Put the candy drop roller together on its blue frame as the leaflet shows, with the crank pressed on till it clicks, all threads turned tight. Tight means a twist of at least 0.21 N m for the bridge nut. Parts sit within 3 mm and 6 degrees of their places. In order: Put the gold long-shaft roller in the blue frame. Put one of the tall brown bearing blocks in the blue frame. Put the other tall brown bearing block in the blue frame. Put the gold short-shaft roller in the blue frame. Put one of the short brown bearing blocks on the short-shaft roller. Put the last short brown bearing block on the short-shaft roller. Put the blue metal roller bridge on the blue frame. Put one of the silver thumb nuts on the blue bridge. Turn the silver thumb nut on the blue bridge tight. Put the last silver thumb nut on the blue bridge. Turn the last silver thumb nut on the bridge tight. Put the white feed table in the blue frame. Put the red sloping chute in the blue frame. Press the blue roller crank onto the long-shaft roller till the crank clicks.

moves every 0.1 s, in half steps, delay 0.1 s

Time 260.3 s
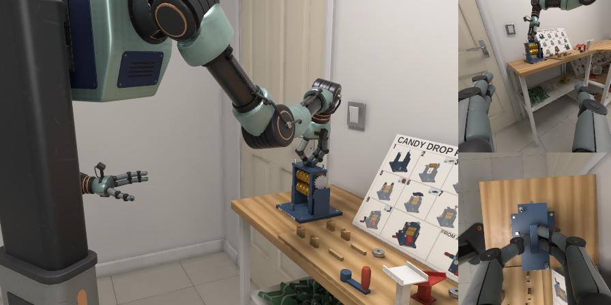C513 R561575551490594533593497537008t500487644i512511646m488511646e520533468 L420598561600502491491519402126t500575645i512426647m488426647e346545507

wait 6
Rt500517492i500484492m500484492
Rt500505498i500495498m500495498
Rt500499500i500501500m500501500
R498498498t500498500i500502500m500502500
Rt500497500i500503500m500503500
Rt500497500i500503500m500503500
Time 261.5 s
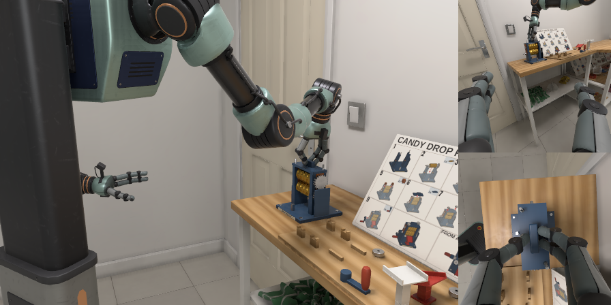C513 R561574551490594533593497537012t500484645i512514647m488514646e520533468 L420598561600502491491519402126t500575645i512426647m488426647e346545507

hold
Rt500499500i500504500m500503500
R500494496t500499500
R500478496m500502501
R502462492500496498500t500494501i500506500m500506501
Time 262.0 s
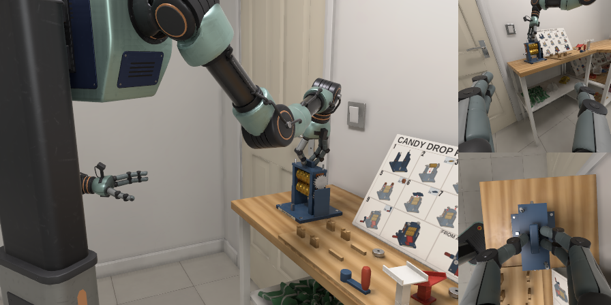C513 R561574551490594533593497537019t500482645i512518647m488517646e520533468 L420598561600502491491519402126t500575645i512426647m488426647e346545507

R507450478500490496500t500492501i500507500m500508501
R512452457498480496500m500507500
R521478429496462492500i500504500
R532508407494450490500
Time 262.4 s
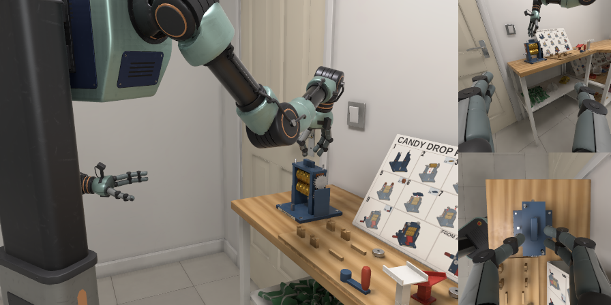C513 R562565546489594532589495545032t500475646i512524647m488524647e524532466 L419598561600502491491519402126t500575645i512426647m488426647e346545507

R536534396494444488500
R538546394494440488500
R536550394491440486500
R534552395491440486500
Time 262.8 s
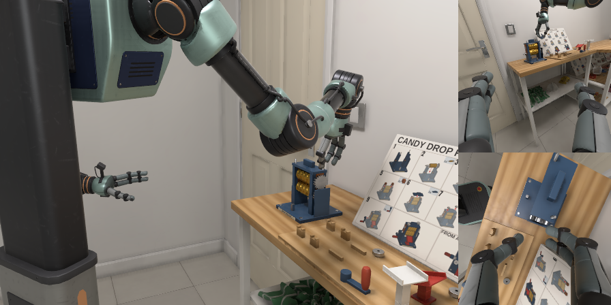C513 R570571525487597522563491577035t500474646i512526647m488525647e530532451 L420598561600502491491519402126t500575645i512426647m488426647e346545507

R534552395491440486500
R536550394493440486500
R536550394493440486500
R532550399491442486500
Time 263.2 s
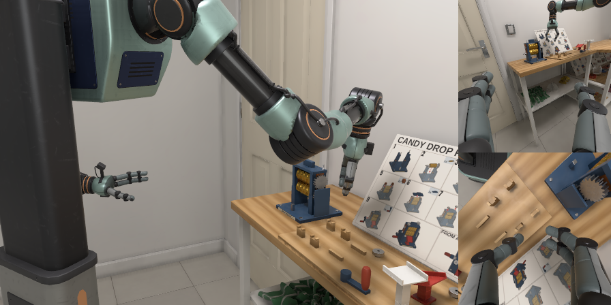C513 R577581505489599512528491596035t500473646i512526647m488526647e534531435 L420598561600502491491519402126t500575645i512426647m488426647e346545507

R530548401491444486500
R528542411494450488500
R525540425496456490500
R518536441496466492500
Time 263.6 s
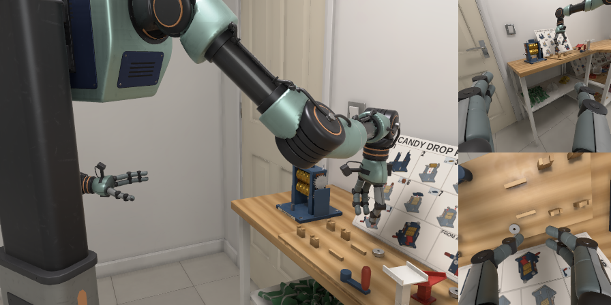C513 R586594481496600503480497598035t500473646i512526647m488526647e534529421 L420598561600502491491519402126t500575645i512426647m488426647e346545507

R510530460496476494500
R507524474498486496500
R502514488500494498500
hold
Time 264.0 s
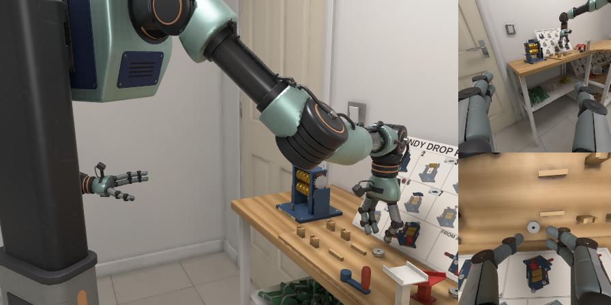C513 R590601471500600500462500592035t500473646i512526647m488526647e534528416 L420598561600502491491519402126t500575645i512426647m488426647e346545507

hold
R498500500
R496512500
R496524500
